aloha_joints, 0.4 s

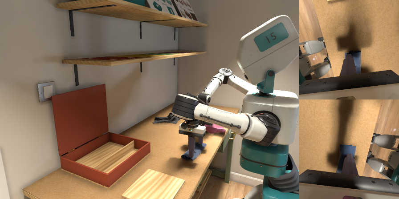R joints 115 21 -112 113 107 -68 -6, 368 -47 40, 0 4 -100, -100 -1 0, 0. L joints 112 32 -113 119 102 -70 -9, 370 103 27, -1 -3 -100, 100 1 -1, 0. Torso joints 256. Base. Camera 30 1109 596, 49 -83 -25, -86 -51 -1
[1.956, 0.565, -1.976, 2.068, 1.787, -1.223, -0.158, 0.00, 2.000, 0.374, -1.963, 1.979, 1.872, -1.183, -0.111, 0.00, 0.256, 0.000, 0.000, 0.000]

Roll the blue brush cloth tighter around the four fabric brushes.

[1.949, 0.563, -1.980, 2.068, 1.778, -1.218, -0.155, 0.00, 1.994, 0.373, -1.968, 1.980, 1.863, -1.178, -0.108, 0.00, 0.256, 0.000, 0.000, 0.000]
